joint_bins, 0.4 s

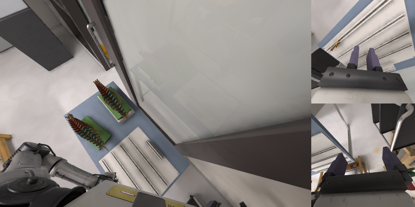R joints -66 21 18 133 -149 87 -139, -23 -370 244, -30 7 -95, -62 -77 14, 94. L joints 5 53 -105 130 -1 -79 19, -23 224 189, -9 6 -99, 98 17 -8, 23. Torso joints 743. Camera 215 13 981, 36 9 -93, 24 -97 0

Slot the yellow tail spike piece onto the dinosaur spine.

128 128 128 128 128 128 128 255 122 94 110 114 122 105 94 65 128
